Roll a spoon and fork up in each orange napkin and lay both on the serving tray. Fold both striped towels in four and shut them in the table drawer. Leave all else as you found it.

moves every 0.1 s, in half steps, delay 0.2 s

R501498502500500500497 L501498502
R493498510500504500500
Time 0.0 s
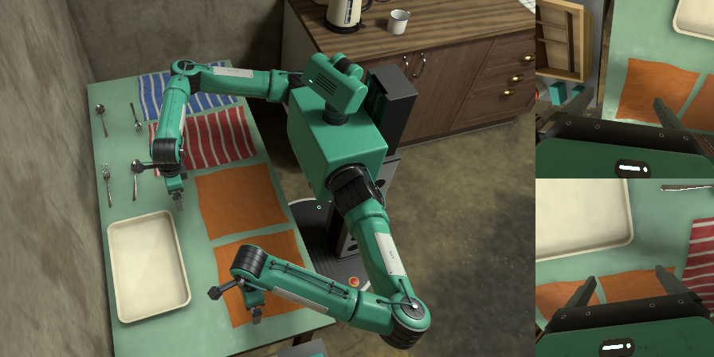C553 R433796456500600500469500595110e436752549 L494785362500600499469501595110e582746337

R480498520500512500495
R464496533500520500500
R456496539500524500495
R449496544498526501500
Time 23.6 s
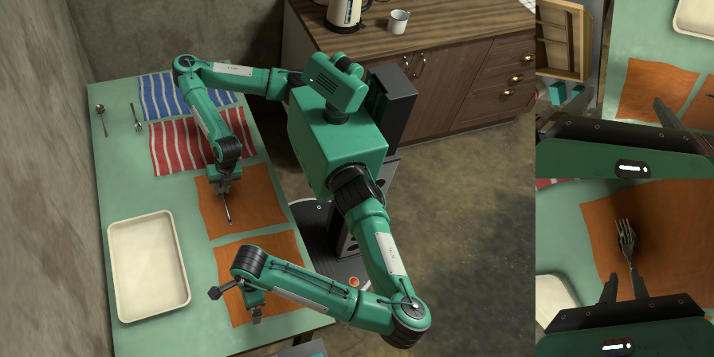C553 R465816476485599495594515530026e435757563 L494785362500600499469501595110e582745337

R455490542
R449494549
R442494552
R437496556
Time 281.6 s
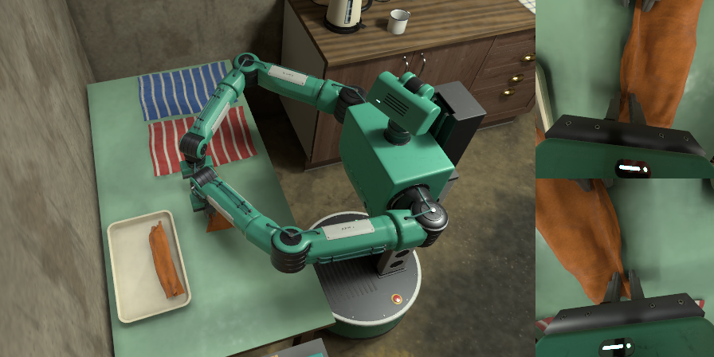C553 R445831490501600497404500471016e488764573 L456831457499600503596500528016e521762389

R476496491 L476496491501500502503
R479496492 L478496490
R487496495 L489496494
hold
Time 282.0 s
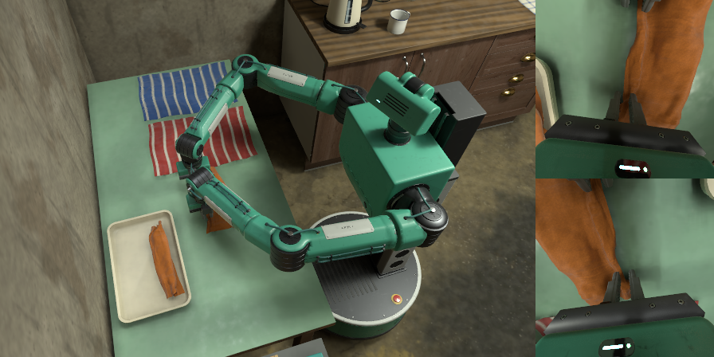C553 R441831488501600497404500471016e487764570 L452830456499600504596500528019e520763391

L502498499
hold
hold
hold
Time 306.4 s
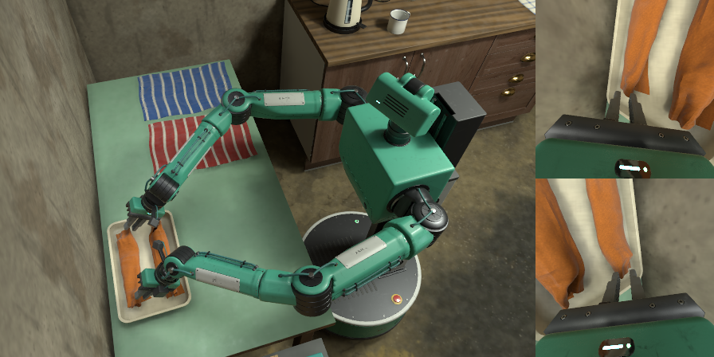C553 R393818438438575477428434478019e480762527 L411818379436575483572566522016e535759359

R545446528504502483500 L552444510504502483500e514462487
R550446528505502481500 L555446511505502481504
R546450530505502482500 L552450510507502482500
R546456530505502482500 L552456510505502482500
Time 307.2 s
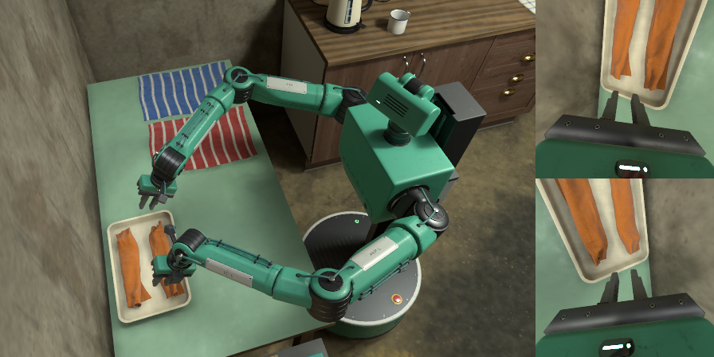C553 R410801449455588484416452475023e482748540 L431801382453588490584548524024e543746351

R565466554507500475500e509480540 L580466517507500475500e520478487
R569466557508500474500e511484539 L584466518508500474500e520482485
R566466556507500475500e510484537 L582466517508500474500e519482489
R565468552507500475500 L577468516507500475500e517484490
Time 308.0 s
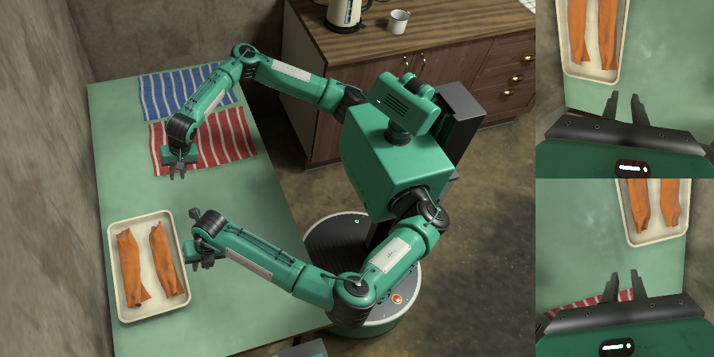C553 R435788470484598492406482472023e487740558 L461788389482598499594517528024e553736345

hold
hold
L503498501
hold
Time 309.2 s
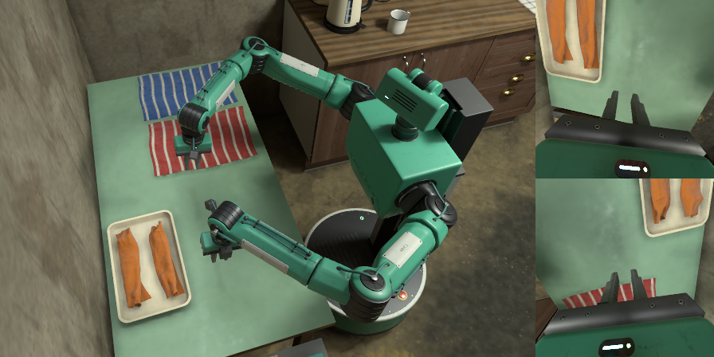C553 R448787479487599493405486472023e500740568 L475787397485599500595514528024e567736353

B439481500
B435479500
B432478500
R503498501 B431478499
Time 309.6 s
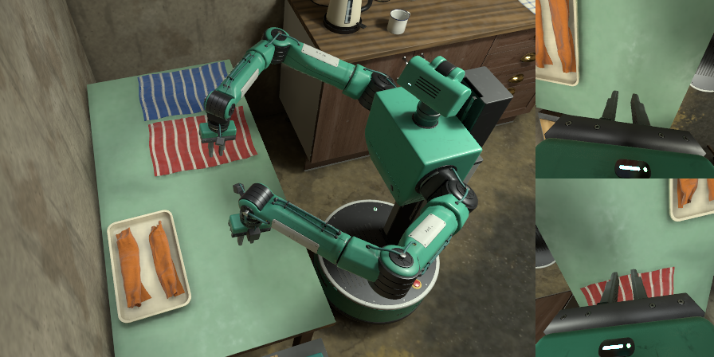C553 R468787495487599493405486472023e522740584 L495787412485599500595514528024e588736368

B431479499
B433479499
B435479500
B439480500
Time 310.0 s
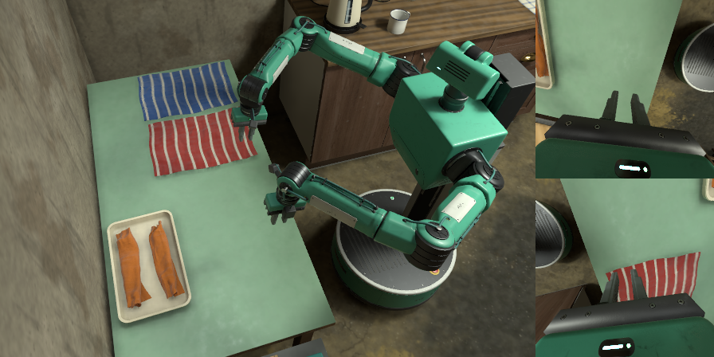C553 R493787513487599492405485472023e546740601 L520787429485599500595514528024e612736386

B443482499
B449484499
B456486499
B465488500
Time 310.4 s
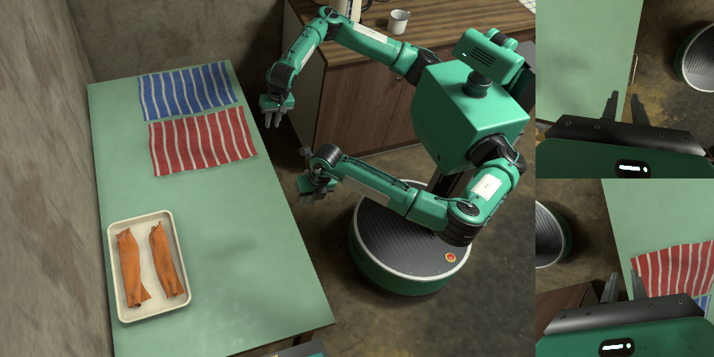C553 R515787528487599492405485472023e567740616 L541787445485599500595515528024e633736401

B473491500
B482494500
B491498500
hold
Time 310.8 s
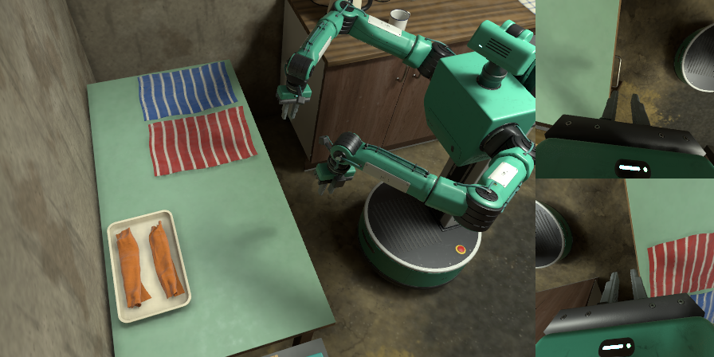C553 R526787536487599492405485472023e576740622 L552786453485599500595515528024e641736407

hold
hold
hold
R505496502 L507526501496500511503
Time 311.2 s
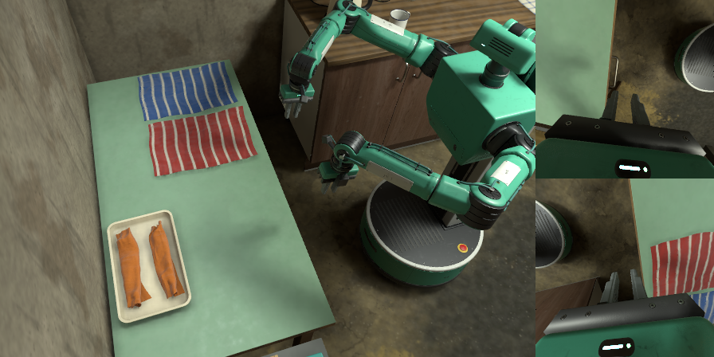C553 R527787537487599493405486472023e578740623 L554787454485599500595514528024e643736408

L507560497492498521506
L508582492491496528500
L508582492489496533503e524528470
L510586493487496536500e521528473
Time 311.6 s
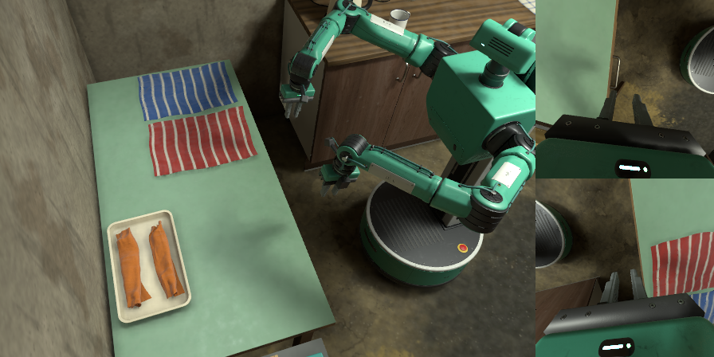C553 R528787537487599493405485472023e578740623 L555795453476597496593524527030e647740404

L509584496487496536503e514532478
L507576497490498531500
L505566496492498526500
L499556494493498523500
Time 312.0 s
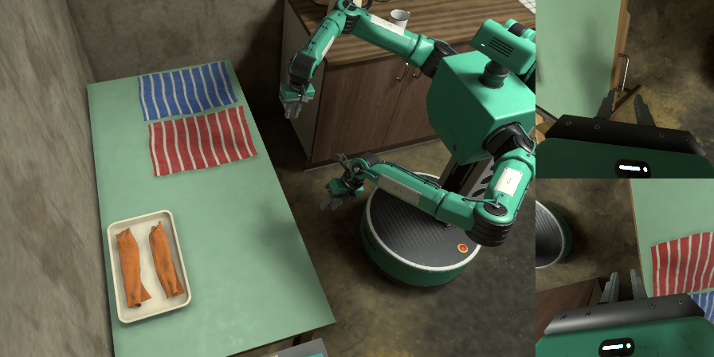C553 R528787537487599493405485472023e578740623 L556813452453587487583549527036e650746399

L495550493494498520500
L490546491492500521500
L487546490491500524503
L484548489490498526500e489546500
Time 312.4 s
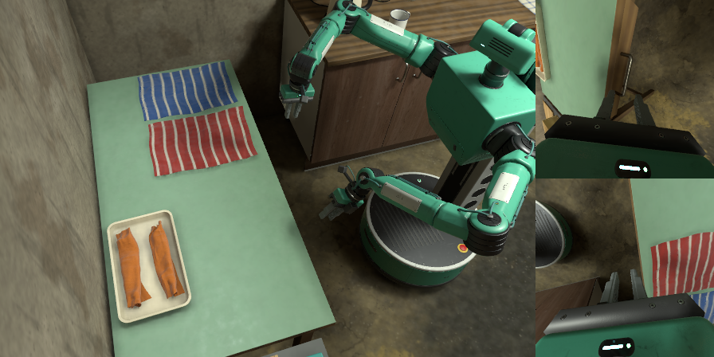C553 R528787537487599493405486472023e578740623 L555825451440578482574563524036e650754398

L484550489491498528500e488552503
L484550489491500528500
L485548491490500526500
L488540492493498523500
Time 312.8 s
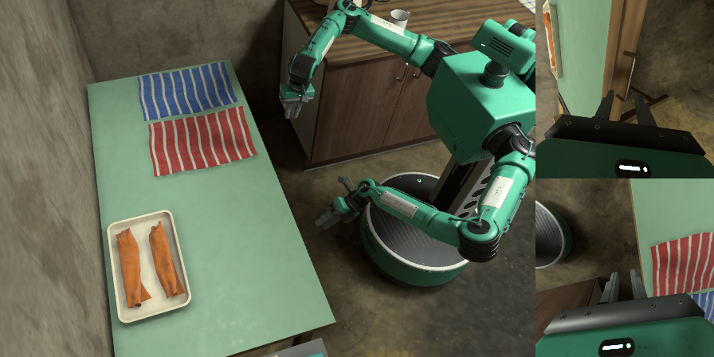C553 R528787537487599493405486472023e578740623 L552836449426563477560577520039e648765398

L489534496495500518500
L494520496496500511500
hold
hold
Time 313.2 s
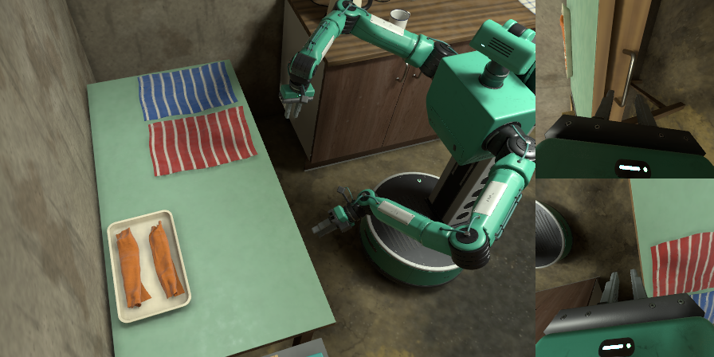C553 R528787537487599493405486472023e578740623 L549844447418551474548586516039e647774398

hold
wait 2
L500498500
hold
L500498500
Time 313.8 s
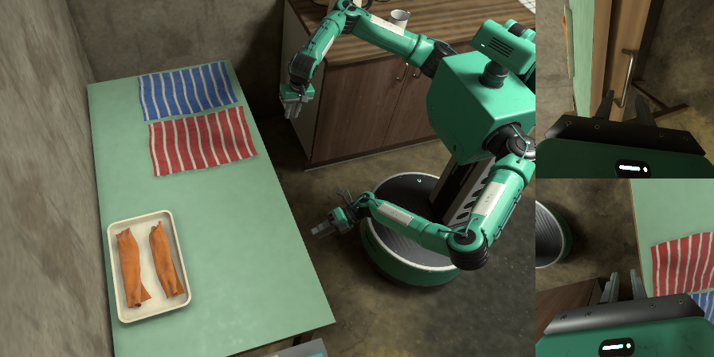C553 R528787537487599493405486472023e578740623 L549844447418550473548587515039e647774398

hold
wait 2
L492506497
L480514494500500500496
L470520491e479510518
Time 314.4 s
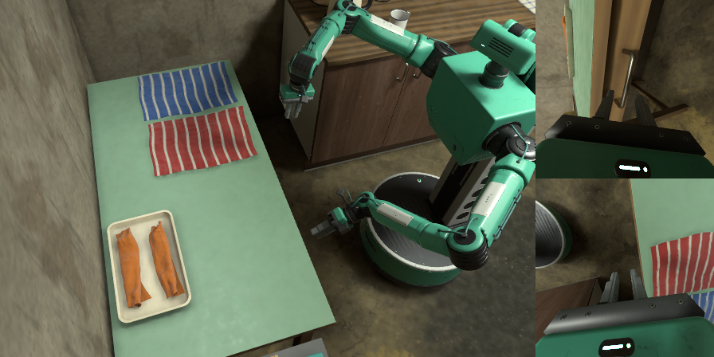C553 R528787537487599493405485472023e578740623 L548845447418550473548587515039e647775399

L467522490500500500497e479510518
L467524490e481512517
L467524490
L470520491
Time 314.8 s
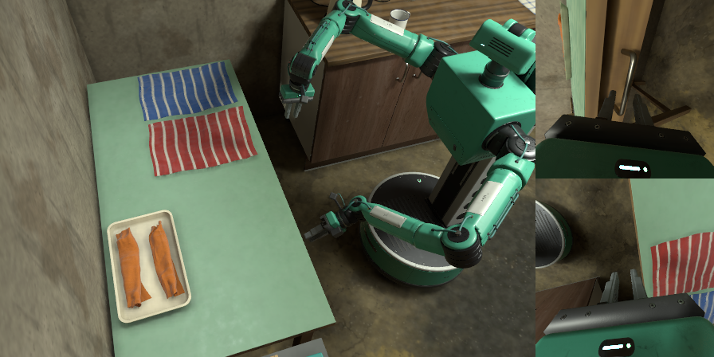C553 R528787537487599493405486472023e578740623 L541850445418550473548586515032e643777402

L475516493
L487510495
L497500499501500502497
hold
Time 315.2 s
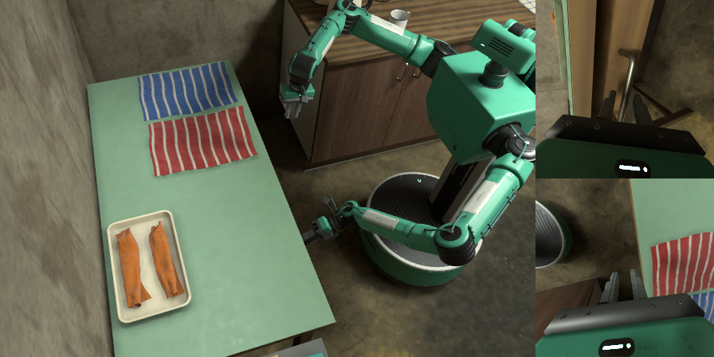C553 R528787537487599493405486472023e578740623 L535854443418550473548586515032e641779404

L503496501500500500493
L500498500
hold
hold
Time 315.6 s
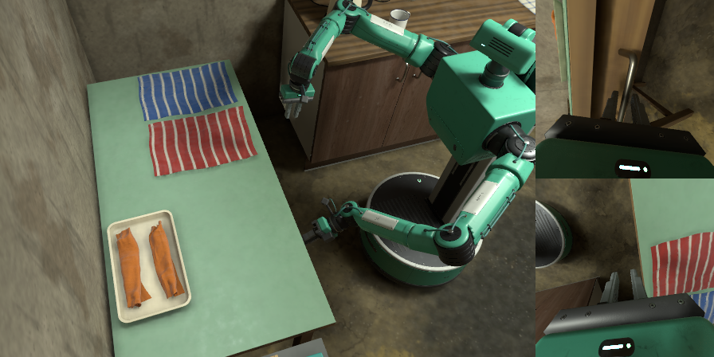C553 R528787537487599493405486472023e578740623 L535854443418550473548587516024e641780404

L503498501500500500491
hold
L502498499500500500493
hold
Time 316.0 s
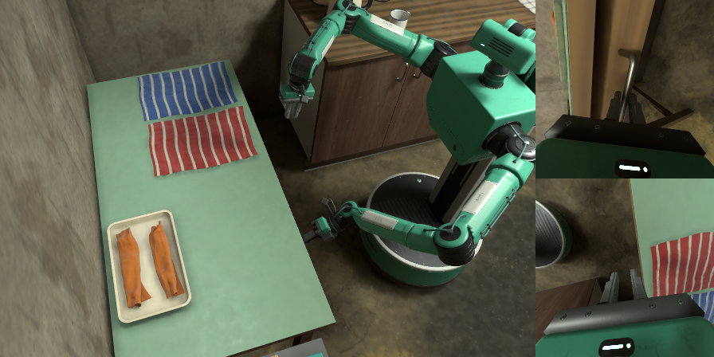C553 R528787537487599493405486472023e578740623 L535854443418550473548586516015e641780404

hold
L502498499501500502494
L502498499501500502494
hold
hold
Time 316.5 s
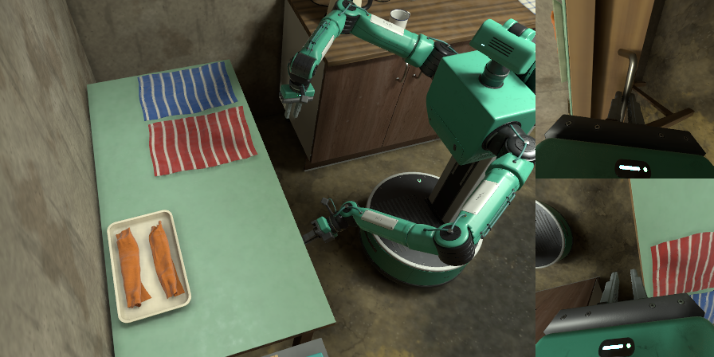C553 R528787537487599493405486472023e578740623 L535854443417550474548587515012e641780404

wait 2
L514498502
L527498508
L541498513
L548498516e509498492
L553498516
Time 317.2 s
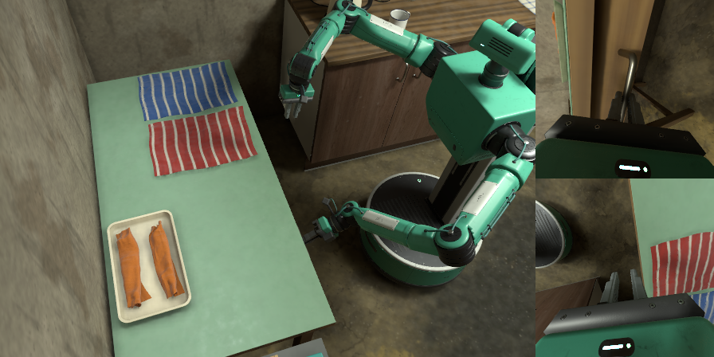C553 R527787537487599493405486472023e578740624 L537854444417550474547587515012e642780403

L556498517502498499500
L558498518
L563498518
L563498520
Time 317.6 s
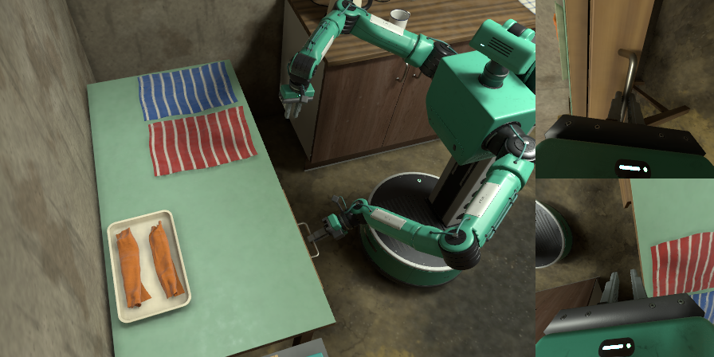C553 R528787537487599493405486472023e578740624 L547854447417549473547587515012e646780400

L564498522e513502490
L563498520
L563498520
L562498521
